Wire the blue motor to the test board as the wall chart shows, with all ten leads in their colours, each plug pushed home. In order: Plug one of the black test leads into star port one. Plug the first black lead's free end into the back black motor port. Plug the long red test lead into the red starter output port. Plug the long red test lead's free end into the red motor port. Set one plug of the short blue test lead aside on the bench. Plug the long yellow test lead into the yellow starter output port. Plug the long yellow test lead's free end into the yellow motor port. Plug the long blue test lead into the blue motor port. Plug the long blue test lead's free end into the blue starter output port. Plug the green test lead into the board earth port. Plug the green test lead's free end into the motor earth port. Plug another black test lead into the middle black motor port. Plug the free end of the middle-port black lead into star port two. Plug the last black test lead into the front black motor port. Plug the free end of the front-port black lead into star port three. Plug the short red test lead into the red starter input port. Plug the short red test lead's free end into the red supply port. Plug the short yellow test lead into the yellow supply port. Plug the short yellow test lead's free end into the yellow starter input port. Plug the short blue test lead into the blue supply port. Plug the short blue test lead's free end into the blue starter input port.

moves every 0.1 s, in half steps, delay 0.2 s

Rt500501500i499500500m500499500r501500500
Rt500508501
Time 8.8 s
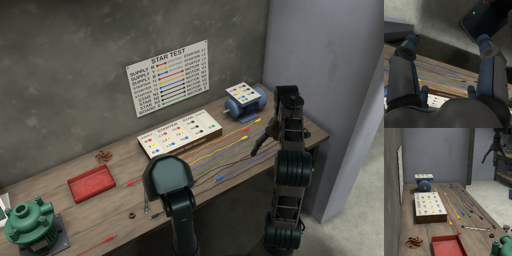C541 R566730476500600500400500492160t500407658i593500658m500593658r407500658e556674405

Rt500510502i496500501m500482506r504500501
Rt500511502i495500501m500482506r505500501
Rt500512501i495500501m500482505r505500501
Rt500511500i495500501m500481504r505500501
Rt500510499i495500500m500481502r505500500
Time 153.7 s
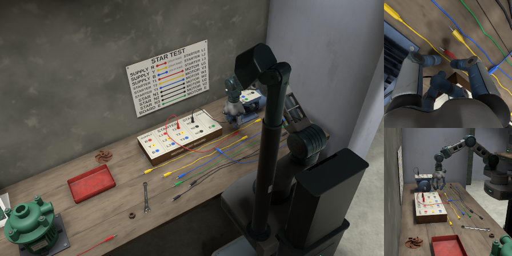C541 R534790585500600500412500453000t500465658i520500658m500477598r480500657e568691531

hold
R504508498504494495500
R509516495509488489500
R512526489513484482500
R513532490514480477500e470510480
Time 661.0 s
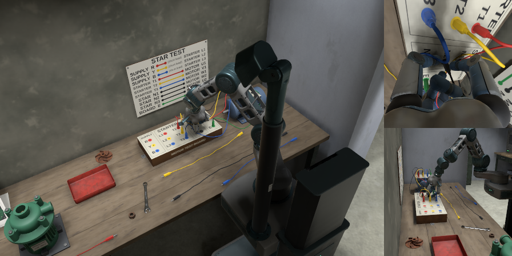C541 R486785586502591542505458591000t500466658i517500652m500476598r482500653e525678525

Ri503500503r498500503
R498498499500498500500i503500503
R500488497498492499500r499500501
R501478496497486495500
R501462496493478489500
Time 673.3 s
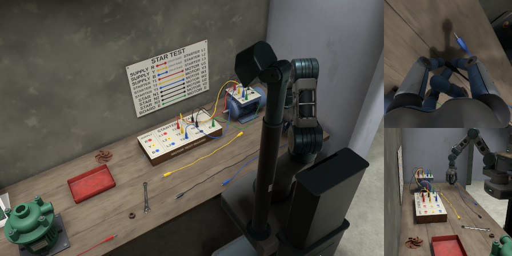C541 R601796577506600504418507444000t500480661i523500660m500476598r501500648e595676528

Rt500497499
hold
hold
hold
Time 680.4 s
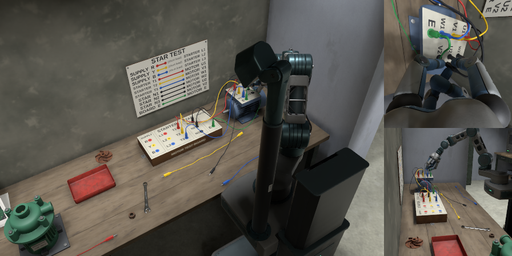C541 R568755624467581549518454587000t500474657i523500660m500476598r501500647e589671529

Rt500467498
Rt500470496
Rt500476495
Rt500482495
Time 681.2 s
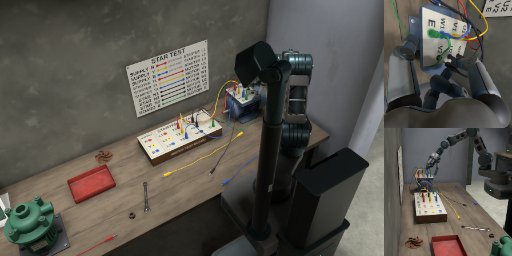C541 R568755624467581549518454587052t500405657i523500660m500476598r501500647e589671529

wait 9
R502504501502492501500
R503510500502484504500
R506518499503476505500
R504522498505470507500
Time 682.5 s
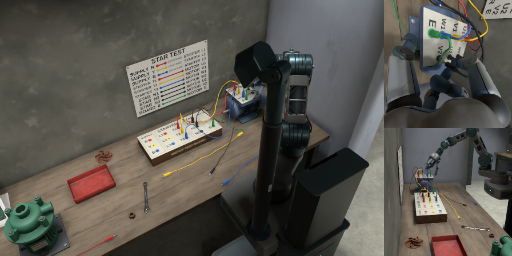C541 R568756624465580549515453587053t500404656i523500660m500476598r501500647e590671529

R502522501503478505500
R501518506503490503500
R499512507
R498510506
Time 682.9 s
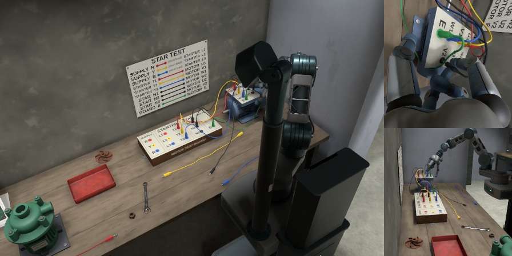C541 R569760624455578544502452588053t500404656i523500660m500476598r501500647e596676534

R499508504
R499506504
R500506503
R500508503
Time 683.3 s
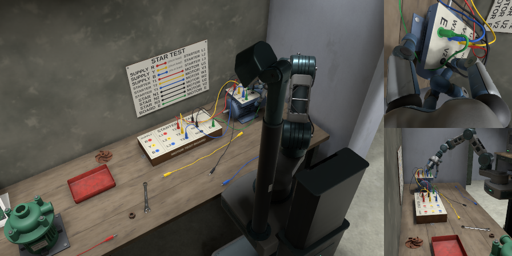C541 R568762626454577544501451587053t500404656i523500660m500476598r501500647e596677536

R499506502
hold
hold
hold
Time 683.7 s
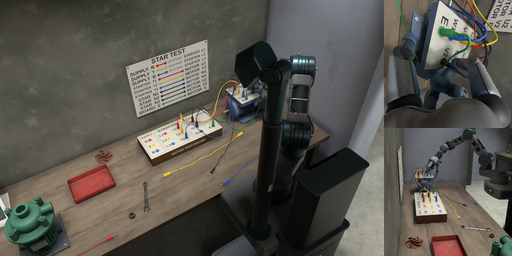C541 R568763626454577544502451587053t500404656i524500660m500476598r501500647e596678537

R499502502500492500500
R500504503500484500500
R502504504500478500500
R502504504500474500500
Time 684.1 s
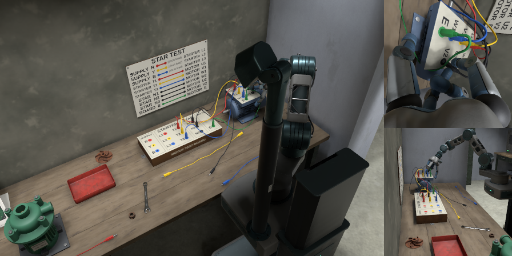C541 R568763626453577543498451587053t500404656i524500660m500476598r501500647e596679538

R500504503500478500500
hold
R498504499498506499500
R497504497498520499500
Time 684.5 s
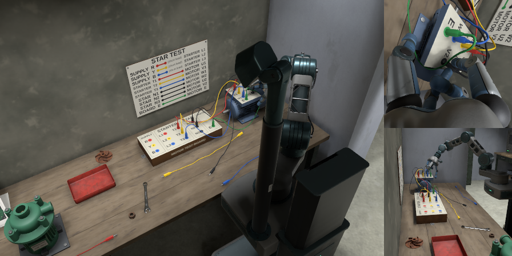C541 R568764627447577535485451586053t500404656i524500660m500476598r501500647e600684542

R498506496500526500500
R499506494500528500500e487476471
R498506496500528500500
R498506496498528499500
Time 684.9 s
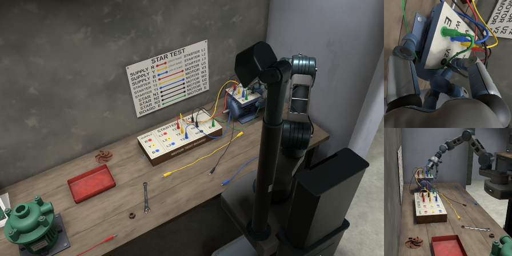C541 R568764626452577542497451587053t500404656i524500660m500476598r501500647e598681540

R498506496498524499500
R497504497500516500500
R500504500500498500500
R500504503500480500500
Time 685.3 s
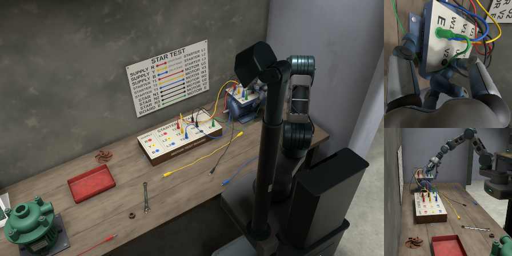C541 R568765626460577549513452587053t500404656i524500660m500476598r501500647e594676535

R501504506500470500500
R501502506500468500500
R502502504500470500500
R502504504500476500500
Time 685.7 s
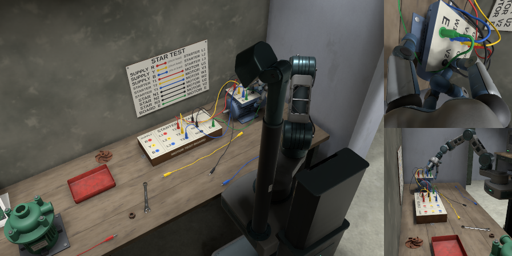C541 R568765626454577543501451587053t500404656i524500660m500476598r501500647e596679537

R502504501500496500500
R498504499500514500500
R498502496500520500500
R500504497500518500500
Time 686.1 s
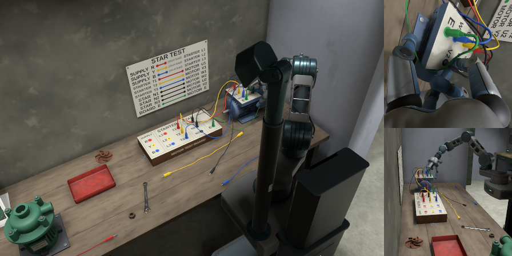C541 R568765626450577539492451587053t500404656i524500660m500476598r501500647e599683541

R498504499500512500500
hold
hold
hold
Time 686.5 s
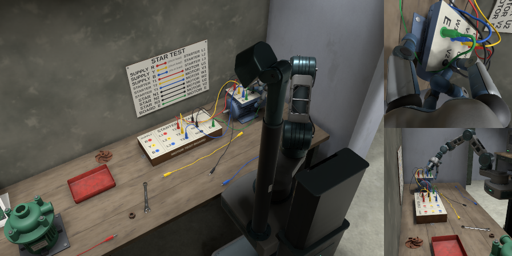C541 R568765626454577544502451587053t500404656i524500660m500476598r501500647e597679538

Ri504500500r489500505
Ri506500500r488500506
Ri507500500r487500506
Ri504500500r487500505
R500498500i500500499r487500505
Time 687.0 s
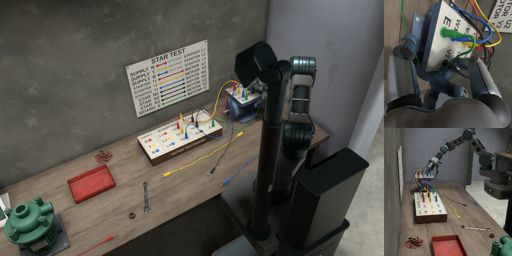C541 R568765626454577544502451587053t500404656i527500660m500476598r495500650e597679538

Ri498500498r489500504
Ri498500498r494500503
Rr494500503
Rr492500504
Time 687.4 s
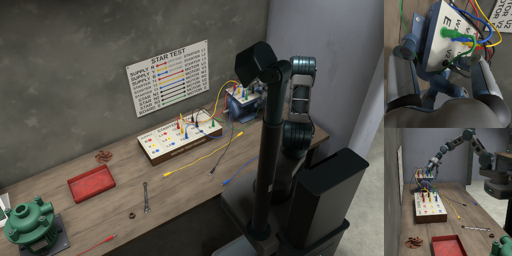C541 R568765626454577544502451587053t500404656i529500659m500476598r481500655e597679538

Rr490500504
Rr488500504
Rr487500505
Rr499500500
Rr506500498
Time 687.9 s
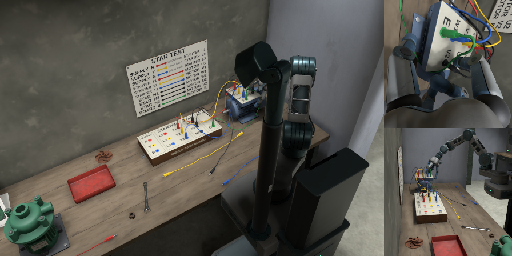C541 R568765626454577544502451587053t500404656i528500658m500476598r474500659e597679538

R497496500498502493500r508500497
R494490501497504482500i500500499
R488484498497506472500i500500499r503500499
R490482497497506469500
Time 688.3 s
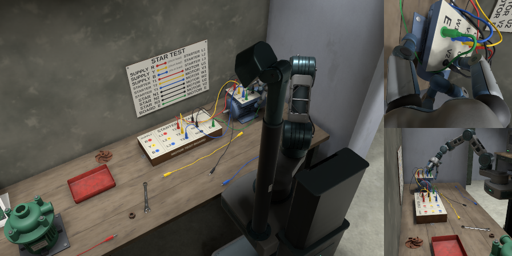C541 R568765626456578544501452588053t500404656i528500658m500476598r475500659e596679538

R490482497496506471500
R491482498496506471500
R490484499497508469500
R488484498497508469500
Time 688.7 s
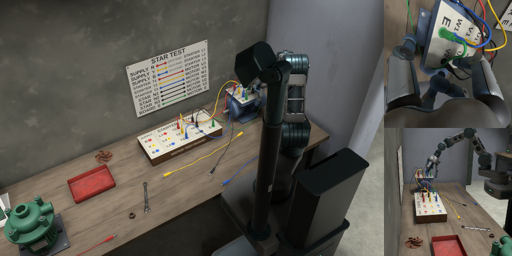C541 R567762626474586543495454589053t500404656i528500657m500476598r477500658e586674534

R491486498498506475500
hold
R500498500
hold
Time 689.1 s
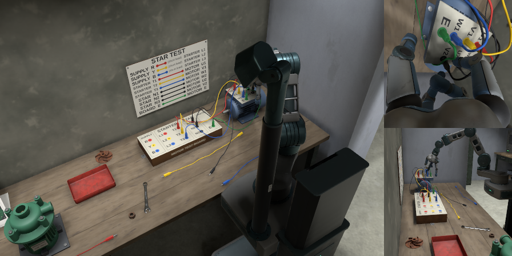C541 R565759625494590542490457590053t500404656i528500657m500476598r477500658e577671532

hold
Ri493500501r511500497
Ri485500494r516500492
Ri484500493r516500492
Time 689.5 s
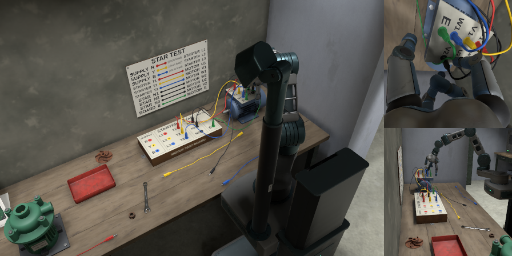C541 R565759625495591542490458590053t500404656i528500657m500476598r477500658e576671532

Ri484500492r515500491
Ri487500494r513500492
Ri488500494r512500492
Ri488500493
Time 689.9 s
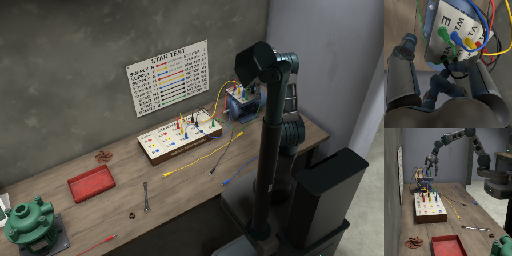C541 R565759625495591542490458590053t500404656i513500652m500476598r493500651e576671532

Ri486500492r513500492
Ri485500490
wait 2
R500506500i486500491
R500512500r513500492
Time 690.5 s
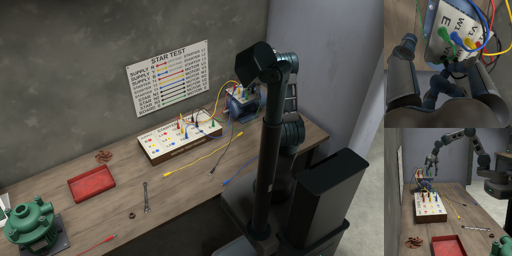C541 R565759625495591542490458590053t500404656i511500651m500476598r494500651e576671532

R500518500
R500524500
R501528498r513500491
R501532498r514500490
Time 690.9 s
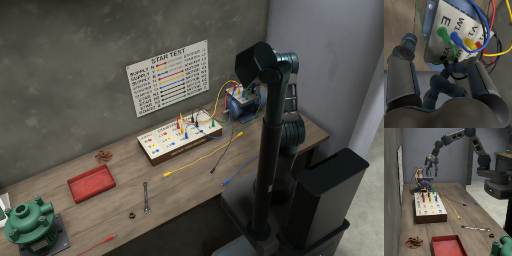C541 R565759625495590543490457590053t500404656i510500651m500476598r495500650e576671532

R501536498
R500534500
R498536499
R498538499
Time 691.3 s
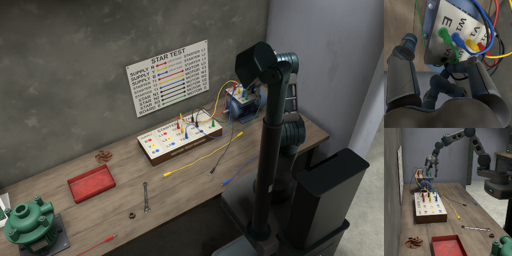C541 R565761626495590544490456589053t500404656i510500650m500476598r495500649e576672533

R500538497494500498500
hold
R500530497
R500524497
R500518497
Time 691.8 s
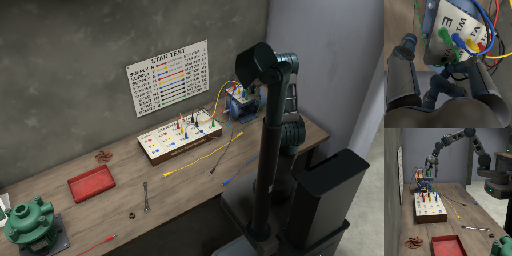C541 R565761626495590544490456589053t500404656i511500649m500476598r495500649e576672533

R498512499
R498512499
R498512499
hold
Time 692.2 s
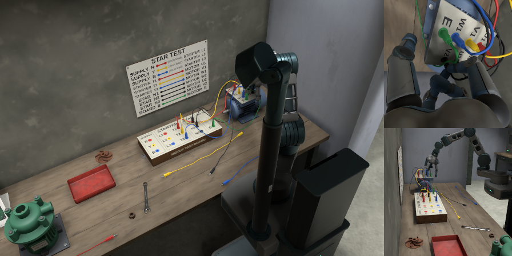C541 R565761625495590543490457590053t500404656i510500650m500476598r495500649e576672533

hold
Ri507500499r491500502
hold
Ri507500499r492500501
R500504500i508500500r490500502
Ri508500504r488500504
Ri500500503r495500504
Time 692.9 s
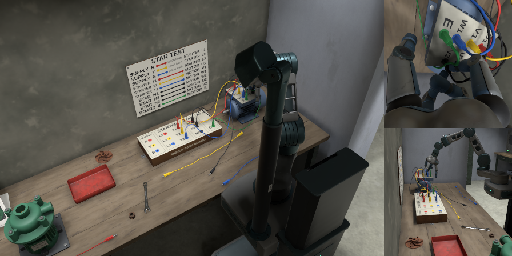C541 R565762625496591542490458590053t500404656i516500649m500476598r487500651e576672533

Ri494500501r501500502
Ri493500501r503500502
Ri496500502r501500502
Ri499500502r499500502
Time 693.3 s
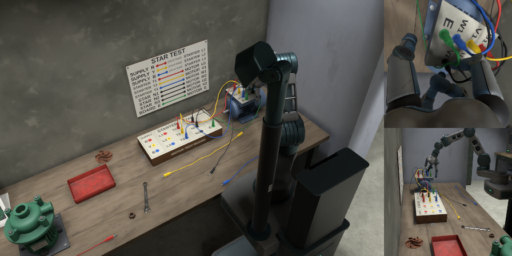C541 R565762625496591542490458590053t500404656i519500652m500476598r480500654e576672533

Ri501500503r499500502
Ri502500503
R500500500i503500503
R501488498
R501472496
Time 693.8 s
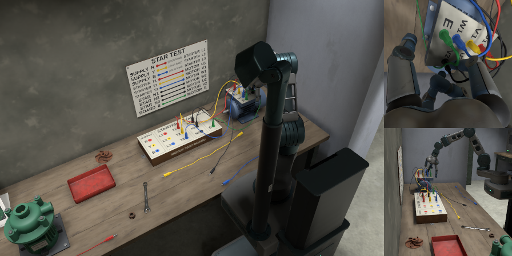C541 R565762625495591542490458590053t500404656i519500656m500476598r480500657e576672533

R501450493
R501432490
R500416487e510484466
R500412487
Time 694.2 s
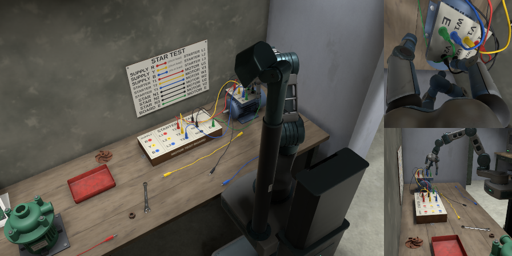C541 R566755624496591542490458590053t500404656i520500657m500476598r480500657e576670530

R502428488
R499452494
R498476499
hold
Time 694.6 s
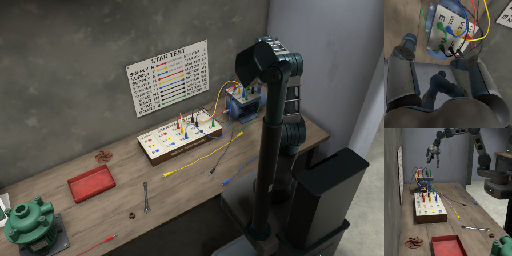C541 R566738621496591542490458590053t500404656i520500657m500476598r480500657e577667524

hold
R500500500
Rt500505501
Rt500513503
Rt500532507
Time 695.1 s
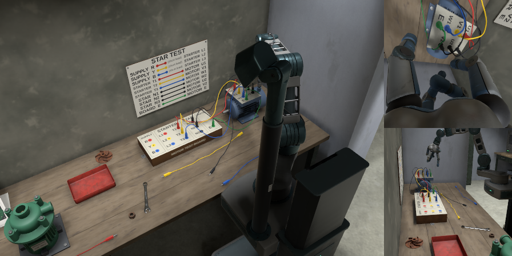C541 R566736621496591542490458590053t500404656i520500657m500476598r480500657e577667523

Rt500532505
Rt500533502
Rt500526498
Rt500520496
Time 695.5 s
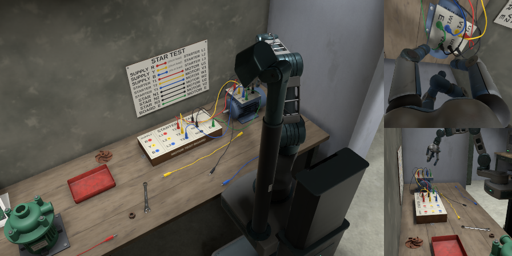C541 R566736621496591542490458590019t500438663i520500657m500476598r480500657e577667523

Rt500514495
Rt500507497
hold
hold
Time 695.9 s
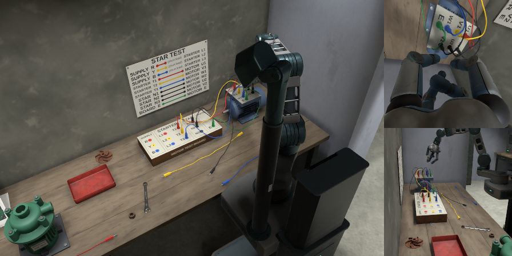C541 R566736621496591542490458590000t500464658i520500657m500476598r480500657e577667523

R490506481497502500500
R478514458495506503500
R464522434492510504500
R456528416489512504500
R450532406489514504500
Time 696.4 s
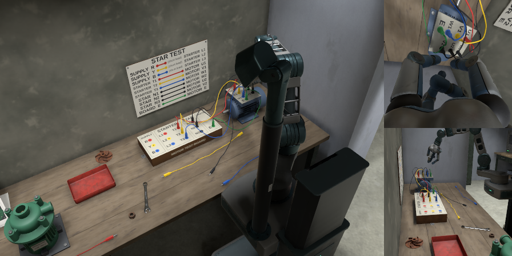C541 R564738617496591540492459591000t500465658i520500657m500476598r480500657e577666520

R450532406489514504500
R452534408486514504500
R452538411486514504500
R452544411487514503500
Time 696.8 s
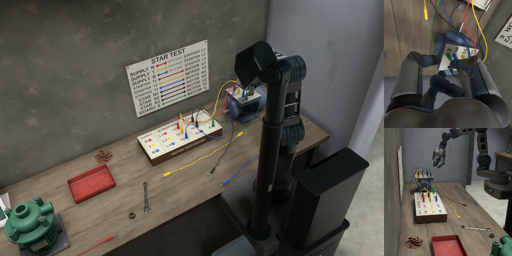C541 R554744598497594535502465594000t500465658i520500657m500476598r480500657e575663509

R454548412487514503500
R454550415487514503500
R454552415487514503500
R454552415487514503500e495500496
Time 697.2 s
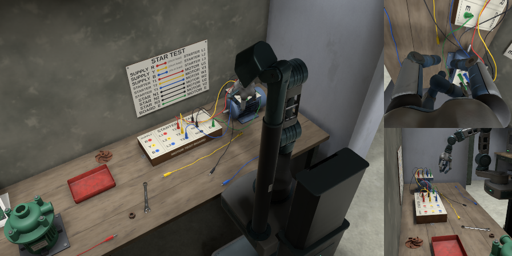C541 R544754579498596527513474596000t500465658i520500657m500476598r480500657e574662502

R454550415487514503500e496500505
R456550416487514503500e494500513
R456552416487514503500e487502518
R457552414487514503500e481502520
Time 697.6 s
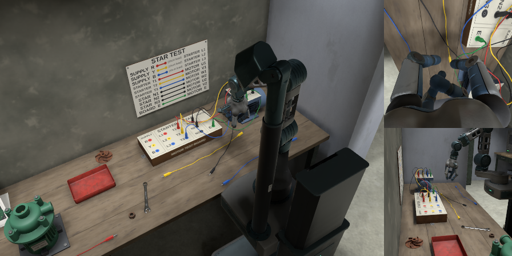C541 R534765560499598519524482595000t500465658i520500657m500476598r480500657e573662501

R455550413486514501500e472504521
R455550413486514501500e462508518
R454552415489516501500e456514512
R454552415489516501500e449518505
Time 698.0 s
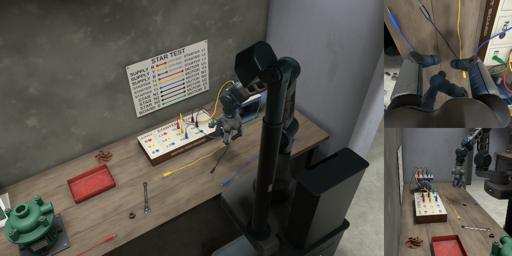C541 R524776542500599511534490593000t500465658i520500657m500476598r480500657e568662505

R457548417489514501500e446520502
R464538436490510502500e455514501
R476526457493506502500e469508500
R490512478496504502500e488506498
